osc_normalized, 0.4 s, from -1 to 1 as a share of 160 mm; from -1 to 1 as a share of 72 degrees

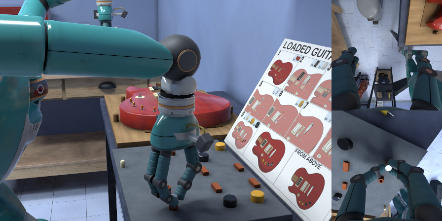R 460 -478 882, -1 -1 -100, -86 -51 2, 6, tips 0 -11 145, 12 11 146, -12 12 146. L 341 417 1026, 1 0 -100, 0 -100 0, 126, tips 0 75 145, 12 -74 147, -12 -74 147. Base. Camera 366 -1059 1209, 13 95 -29, 99 -13 0

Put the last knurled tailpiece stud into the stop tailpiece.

[0.000, 0.000, 0.075, 0.000, 0.000, 0.000, 1.00, 0.000, 0.000, 0.000, 0.000, 0.000, 0.000, 0.000, 0.000, 0.000, 0.000, 0.000, 0.000, 0.000, 0.000, 0.000, -1.00, 0.000, 0.000, 0.000, 0.000, 0.000, 0.000, 0.000, 0.000, 0.000, 0.000, 0.000, 0.000]
